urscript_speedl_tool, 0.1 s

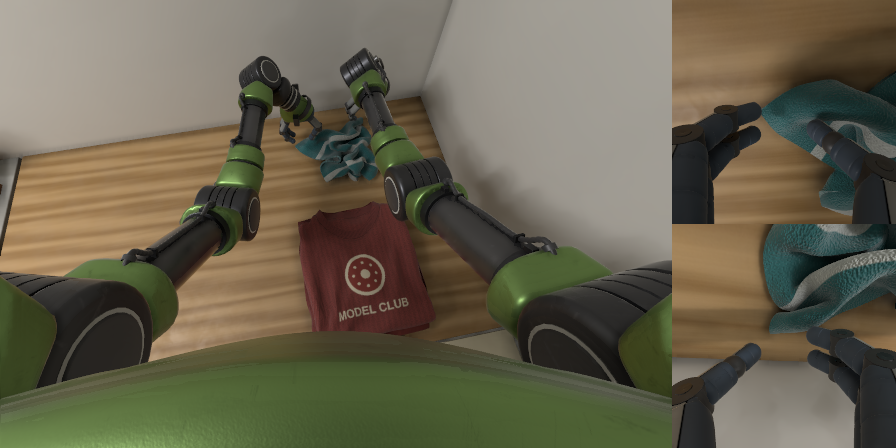R 79 745 675, -19 96 23, -90 -7 -43, 40, tips 0 -29 145, 12 28 146, -12 28 147. L -102 752 587, 1 100 4, 100 -1 1, 39, tips 0 29 145, 12 -28 146, -12 -28 147. Base. Head 0 68. Camera 801, 0 93 37, 100 0 0

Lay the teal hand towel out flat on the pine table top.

speedl(in_tool([0.014, -0.006, 0.037, -0.07, -0.04, 0.04]), a=5) # right
rq_move(174) # right
set_thumb([0.000, 0.000, 0.000]) # right
set_index([0.000, 0.000, 0.000]) # right
set_middle([0.000, 0.000, 0.000]) # right
speedl(in_tool([0.001, -0.001, 0.037, 0.00, 0.00, 0.00]), a=5) # left
rq_move(175) # left
set_thumb([0.000, 0.000, 0.000]) # left
set_index([0.000, 0.000, 0.000]) # left
set_middle([0.000, 0.000, 0.000]) # left
set_base([0.000, 0.000, 0.00])
set_head([0.00, 0.00])
